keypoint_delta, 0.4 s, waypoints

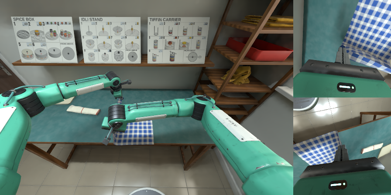R -186 530 303, -32 93 18, -94 -33 0, 2. L -192 533 584, 4 96 27, 18 26 -95, 2. Base. Head 0 42. Camera 1493, 0 67 74, 100 0 0

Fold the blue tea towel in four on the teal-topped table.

R500517500496499500504502500 L500518500499498505501500496 B500500500
